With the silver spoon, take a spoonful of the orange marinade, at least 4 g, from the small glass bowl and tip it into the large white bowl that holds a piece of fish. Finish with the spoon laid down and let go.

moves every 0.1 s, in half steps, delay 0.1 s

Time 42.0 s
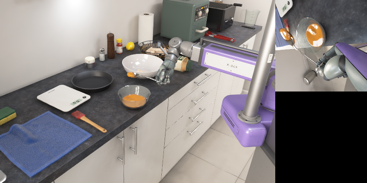C529 R528643521484507402463592512000t515541622i524553621m506551623r492528565l484531556e570616552

hold
hold
hold
R504494507
R506490516499502498500
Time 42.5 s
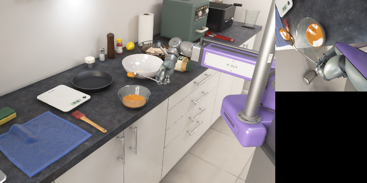C529 R528643522484507402463592512000t515541622i524553621m506551623r492528565l484531556e570615553

R510484534497506497500
R514480549497508497500
R519482569499510498500
R523486585499510498500
R526490596499512498500
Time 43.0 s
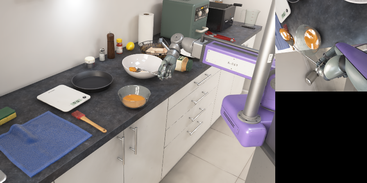C529 R530639534478506403467593513000t515541622i524553620m506551623r492528565l484531556e574613564

R526494602499514498500
R528498605500516500500
R527500607500514500500
R525500606500514500500
R525500606500514500500
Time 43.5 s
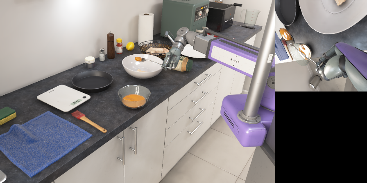C529 R536638561466505406470594516000t515541622i524553620m506551623r492528565l484531556e582612585

R526498602500516500500
R527498600502516499500
R524498587510512494500
R519500569520510489500
R511500544534508482500
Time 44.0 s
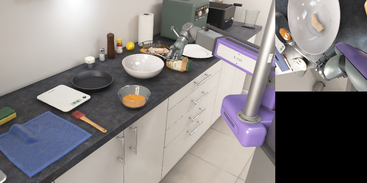C529 R542639586455510411475594523000t515541622i524553620m506551623r492528565l484531556e588609602

R506498524546504475500
R502498507556502470500
R501498498558502468500
R500498492561500467500
R498500491561500467500
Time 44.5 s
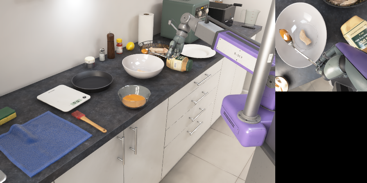C529 R543641592460556427497579561000t515541622i524553621m506551623r492528565l484531556e581595588

R497502489561498467500
R497502489561496467500
R495504488561496467500
R495504488561496467500
R493504486561494467500
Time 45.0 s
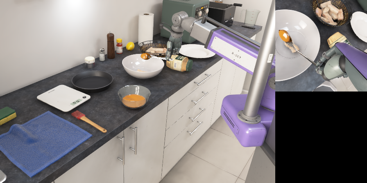C529 R543643592485593466513536593000t515541622i524553620m506551623r492528565l484531556e568593564

R493504486561494467500
R493502486561492467500
R493502486558492468500
R495502488553492471500
R494502490546492475500
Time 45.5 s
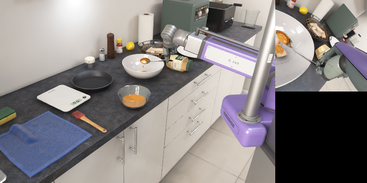C529 R542645591514597517510481598000t514541622i524552620m506551623r492528565l484531556e558605541

R498500493534494482500
R499500496522498487500
R501500498t505538476i495480490
hold
hold
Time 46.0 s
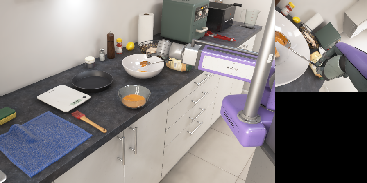C529 R542645590525589539503459591000t514541622i523552620m506552623r492528565l484531556e555612535

hold
hold
hold
hold
hold
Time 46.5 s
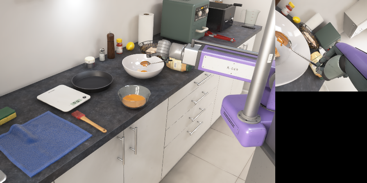C529 R542645590525589539503459591000t514541622i522552620m506552623r492528565l484531556e555612535

hold
hold
R502498501502498501500
hold
R502498499500500500500
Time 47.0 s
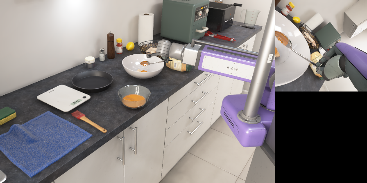C529 R542645590525589539503459591000t514541622i522552620m506552623r492528565l484531556e556612535

hold
hold
hold
hold
hold
